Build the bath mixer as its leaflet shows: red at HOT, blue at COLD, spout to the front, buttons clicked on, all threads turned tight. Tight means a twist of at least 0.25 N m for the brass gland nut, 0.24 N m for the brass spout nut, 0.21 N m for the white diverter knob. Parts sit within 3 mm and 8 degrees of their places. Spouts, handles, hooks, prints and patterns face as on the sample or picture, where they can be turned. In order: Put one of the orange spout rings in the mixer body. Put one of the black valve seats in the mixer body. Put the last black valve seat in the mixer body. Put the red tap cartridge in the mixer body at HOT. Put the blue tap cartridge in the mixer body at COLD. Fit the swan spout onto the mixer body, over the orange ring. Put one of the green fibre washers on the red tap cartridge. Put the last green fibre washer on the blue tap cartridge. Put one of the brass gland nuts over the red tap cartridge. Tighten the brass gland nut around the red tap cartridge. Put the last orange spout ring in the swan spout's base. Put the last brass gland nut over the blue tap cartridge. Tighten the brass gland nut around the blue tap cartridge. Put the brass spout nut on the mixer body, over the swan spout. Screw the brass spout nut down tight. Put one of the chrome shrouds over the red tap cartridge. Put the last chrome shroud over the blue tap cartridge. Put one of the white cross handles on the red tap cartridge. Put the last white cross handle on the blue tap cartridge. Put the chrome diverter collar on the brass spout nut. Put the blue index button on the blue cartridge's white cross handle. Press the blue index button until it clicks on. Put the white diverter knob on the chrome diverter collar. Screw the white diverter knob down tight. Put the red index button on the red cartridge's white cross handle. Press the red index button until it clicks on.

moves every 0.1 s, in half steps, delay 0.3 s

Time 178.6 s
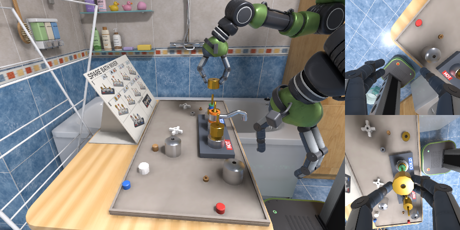C526 R537550434502600501599498485036t500473645i512526647m488527647e638499449 L554564334500600500448500586074t500546645i512455646m488455647e646501344

R503548501
R503540501
R503534501
R503536501
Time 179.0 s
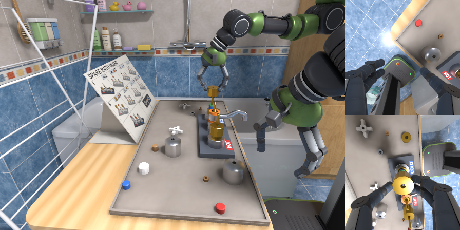C526 R537559435503600502599497485036t500473645i512526647m488527647e637499449 L554564334500600500448500586074t500546645i512455646m488455647e646501344

R503540501
R502546499
R504546499
R504540499
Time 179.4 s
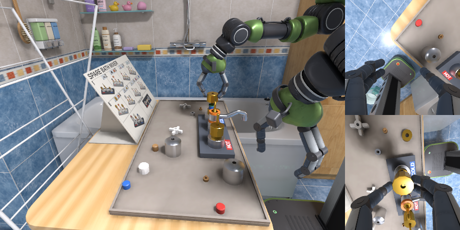C526 R537565435503600502599497485036t500473645i512526647m488527647e637499449 L554564334500600500448500586074t500546645i512455646m488455647e646501344

R502530499
R503518501
hold
hold
